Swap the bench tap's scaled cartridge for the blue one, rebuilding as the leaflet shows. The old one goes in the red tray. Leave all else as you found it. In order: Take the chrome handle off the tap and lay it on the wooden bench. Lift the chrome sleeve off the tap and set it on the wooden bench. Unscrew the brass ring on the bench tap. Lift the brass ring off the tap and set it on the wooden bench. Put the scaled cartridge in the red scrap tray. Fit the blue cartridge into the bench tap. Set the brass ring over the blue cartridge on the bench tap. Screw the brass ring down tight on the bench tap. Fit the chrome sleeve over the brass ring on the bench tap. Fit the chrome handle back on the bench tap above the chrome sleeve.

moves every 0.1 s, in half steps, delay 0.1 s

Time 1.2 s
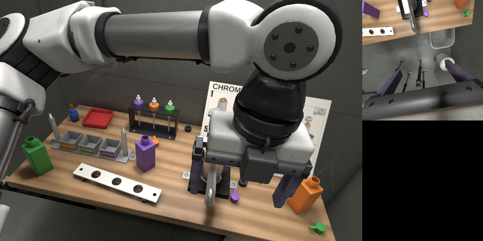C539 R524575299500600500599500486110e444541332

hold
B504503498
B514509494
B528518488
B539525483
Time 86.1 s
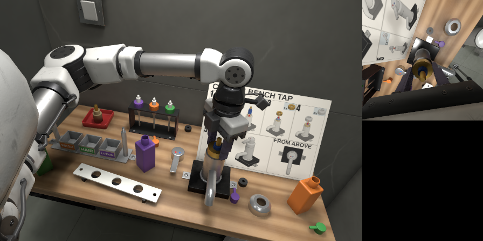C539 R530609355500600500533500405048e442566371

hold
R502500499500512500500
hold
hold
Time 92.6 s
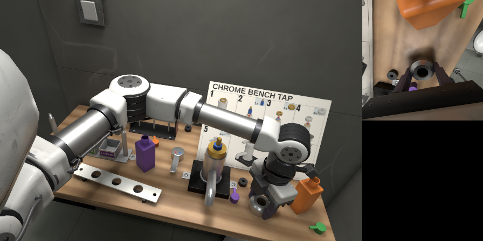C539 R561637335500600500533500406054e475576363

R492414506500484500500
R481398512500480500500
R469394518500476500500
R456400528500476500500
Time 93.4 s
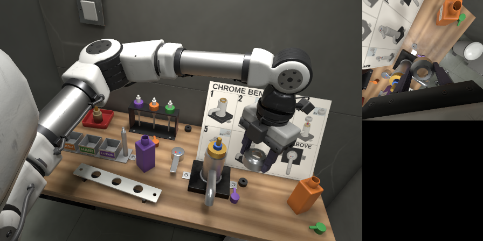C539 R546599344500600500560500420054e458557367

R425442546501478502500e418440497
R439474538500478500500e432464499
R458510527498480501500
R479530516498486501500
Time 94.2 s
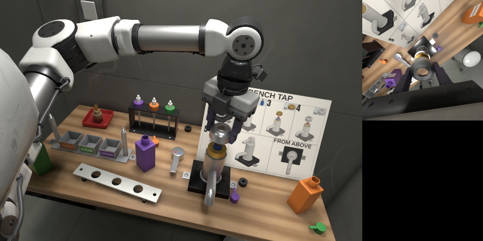C539 R530595354500600500576500435054e442552367

hold
R500508500
R500518500
R498528501
R498532501
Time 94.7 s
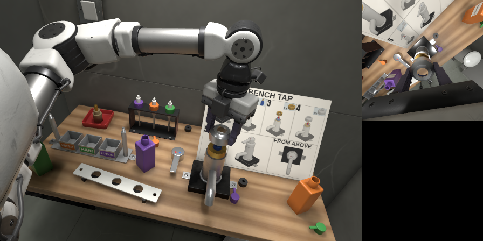C539 R530598354500600500575500434054e441554368

R500534500
R500534500
R500532500
R500528500
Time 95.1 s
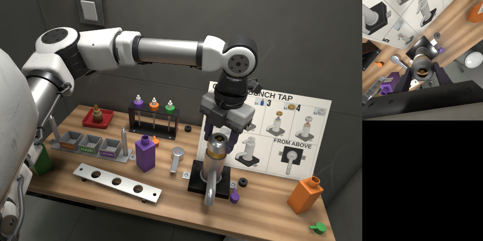C539 R530605354500600500576500434054e441557369

R500522500
R500518500
hold
hold
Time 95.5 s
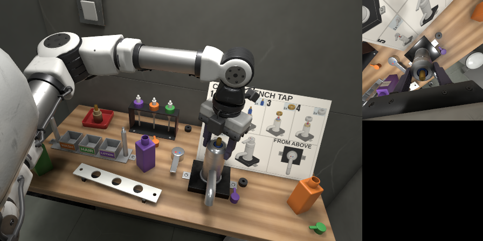C539 R530609355500600500576500435054e441559369

R500500500500500500515
hold
R500498500
R500496500
R500484500500498500500
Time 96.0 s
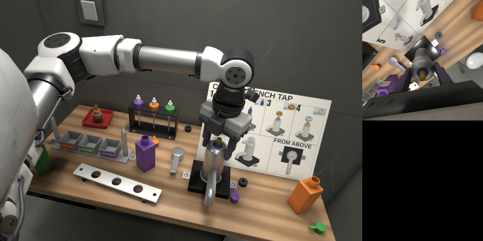C539 R530609355500600500576500435069e441559369

R500468500500494500500
R498442501500488500500
R493422508500484500500
R475428524500478500500
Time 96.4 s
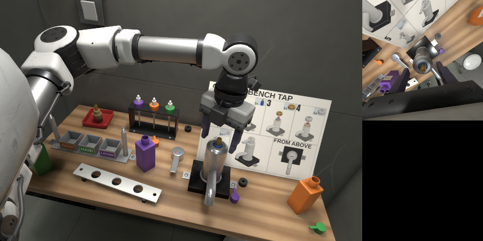C539 R529598355500600500580500441069e441553368

R456452538500474500491
R440494553500474500500
R434530562500476500500
R436560561500478500500
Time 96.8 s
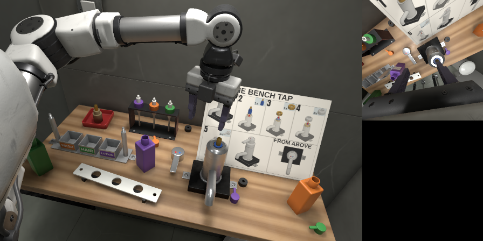C539 R518595366500600500590500457060e428552367

R442576553500478500500
R453590540501478502500
R467598530501478502500
R480602517500480500500
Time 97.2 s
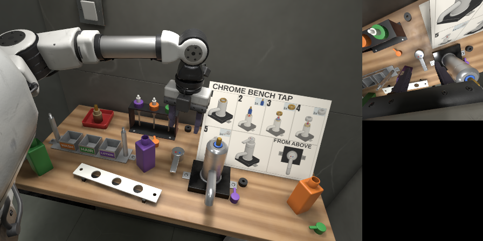C539 R508613375500600500596500472060e418561368

R492596509500484500500
R497572502500490500500
R500546500500494500500
R500522500
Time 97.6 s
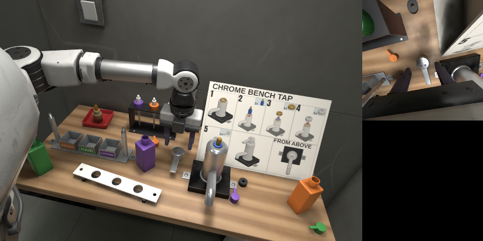C539 R507629376500600500598500481060e416568368

hold
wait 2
R500508500
R500520500
R500532500
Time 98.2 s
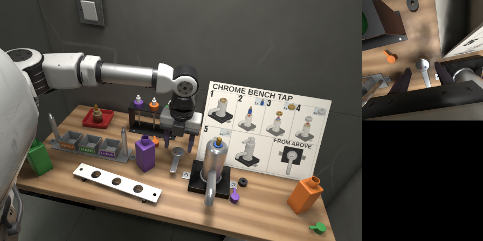C539 R507631376500600500598500481060e416570369

R502536499500498500500
R502530499
R500522500
hold
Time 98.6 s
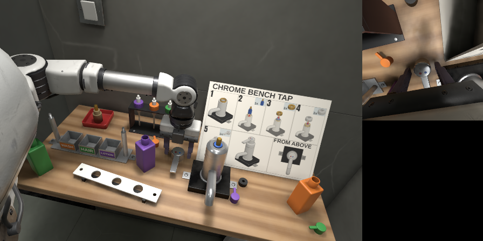C539 R507638376500600500598500482060e417573369

hold
R500500500500500500460
R500500500500500500460
R500500500500500500460
hold
R500500500500500500460
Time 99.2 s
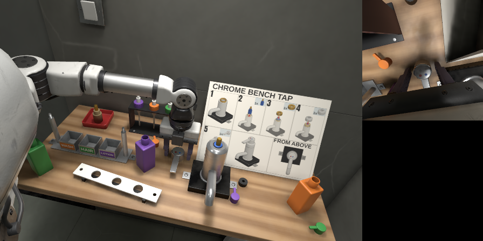C539 R507639376500600500598500482051e417573369

R500500500500500500460
R500500500500500500490
R500500500500500500490
R500500500500500500490
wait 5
R500486500
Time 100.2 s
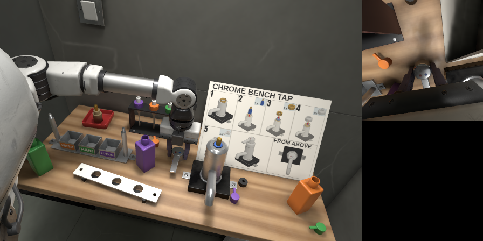C539 R507639376500600500598500482040e417573369

R500468500
R502440499
R505416496
R512400489
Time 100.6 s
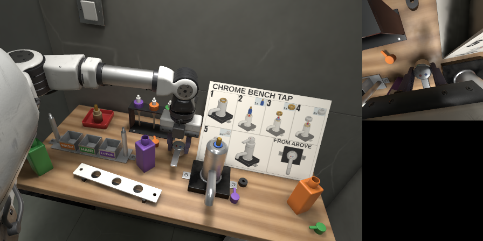C539 R507627376500600500598500482040e417567368

R521396482
R533400470
R541406462500502500500
R551414454
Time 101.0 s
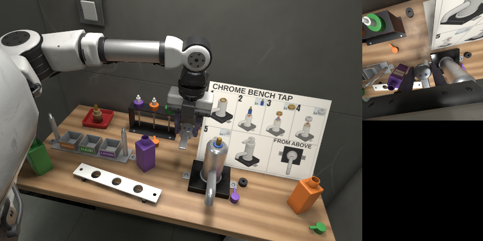C539 R513606370500600500598500481040e423556368

R557420450
R559428446
R559440446
R546474458
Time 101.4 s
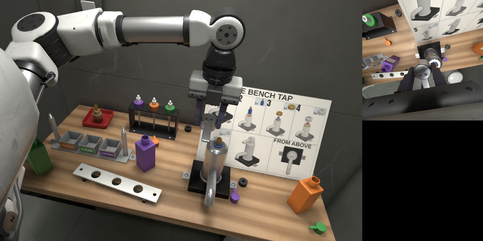C539 R526590358500600500598500481040e437547366

R531510472
R516530488
R506530495
R502518499
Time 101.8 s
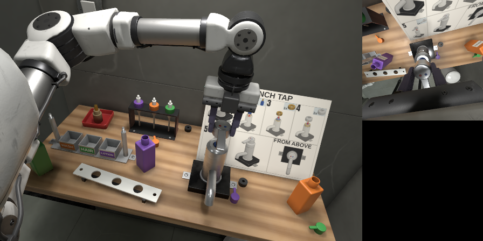C539 R530594354500600500598500481040e441548366

hold
hold
hold
R498510501
R498520501
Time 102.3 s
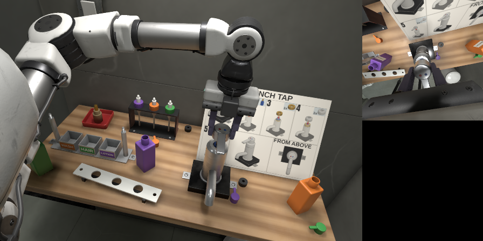C539 R530595354500600500598500481040e441549366

R500524500
R500522500
R500514500
hold
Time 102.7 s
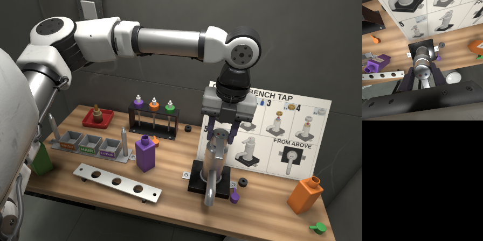C539 R530600354500600500598500481040e441551367

hold
hold
R500504500
R500512500
R500518500
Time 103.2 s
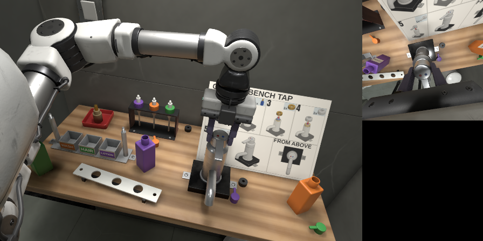C539 R530601355500600500598500481040e441552367

R500522500
R500530500
R500534500
R500536500
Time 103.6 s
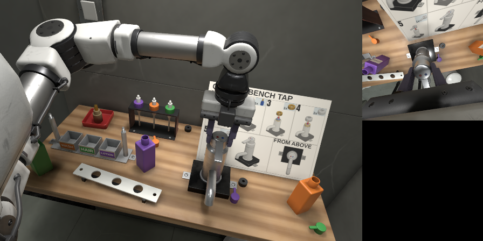C539 R530601354501600501598499481040e441552368

hold
hold
R500524500
R499514498
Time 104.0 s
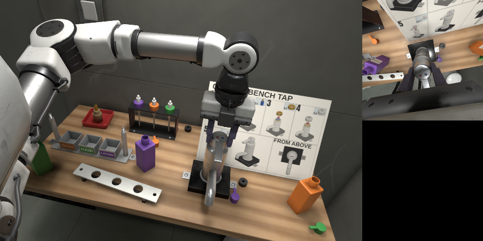C539 R530602355500600500598500481040e441552367

R499502498
R499494498
R499492498
hold
hold
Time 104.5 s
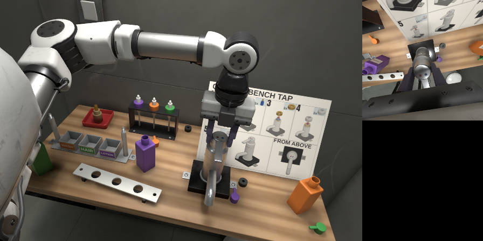C539 R530602355500600500598500481040e441552367

R499494498
R499498498500500500525
hold
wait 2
R500500500
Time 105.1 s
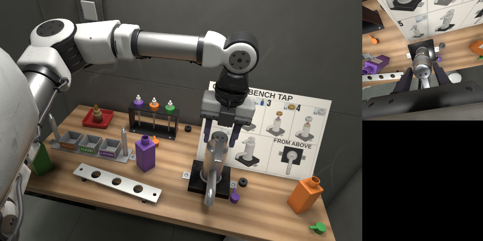C539 R530601354500600500598500481065e441552367

hold
R500500500
R500486500
R500468500
R499446496
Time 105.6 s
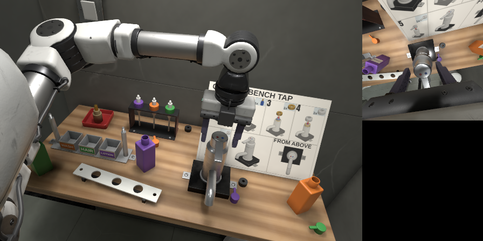C539 R530599354500600500598500481065e441550367

R499430488
R494428469
R490438450
R491456452
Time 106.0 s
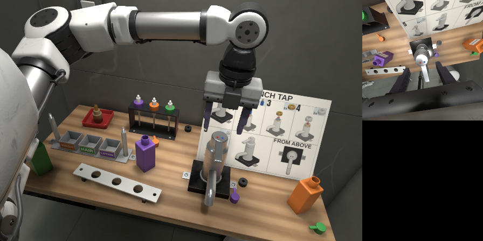C539 R529585350500600500598500481065e441543364

R494474465
R497488482
hold
hold
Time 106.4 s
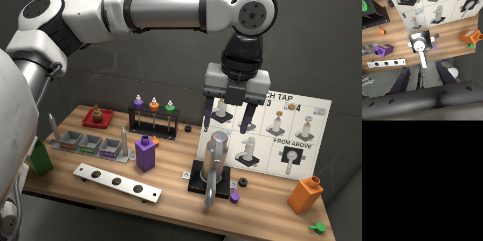C539 R528580343500600501598500481065e441540363

hold
hold
hold
hold
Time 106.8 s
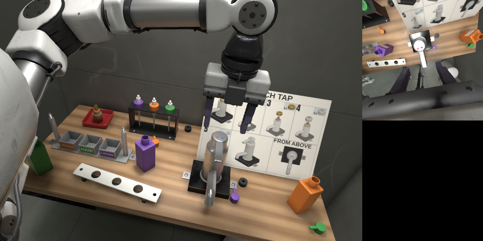C539 R528580344500600500598500481065e441541363

hold
hold
hold
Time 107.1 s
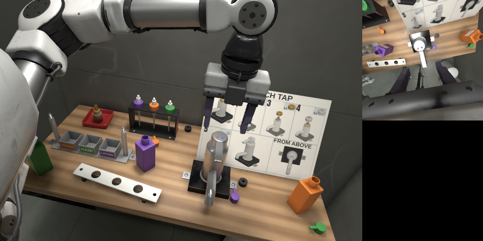C539 R528580344500600500598500481065e441541363

hold
hold
hold
hold
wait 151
done
